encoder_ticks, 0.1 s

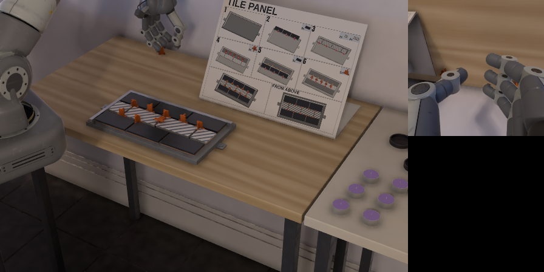R joints -19 47 19 78 -47 62 -78, 676 306 113, 19 -10 -98, -33 93 -15, 28, tips 0 -27 176, 30 24 178, 0 25 179, -30 24 178. Torso joints 745. Base. Camera -239 -1129 906, 49 67 -56, 80 -60 -2
1834,2587,2260,2936,1511,2758,1160,28,0,-27,176,30,24,178,0,25,179,-30,24,178,745,0,0,2048

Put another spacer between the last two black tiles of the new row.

1787,2671,2233,2775,1479,2845,1109,28,0,-27,176,30,25,178,0,24,178,-30,24,178,745,0,0,2048
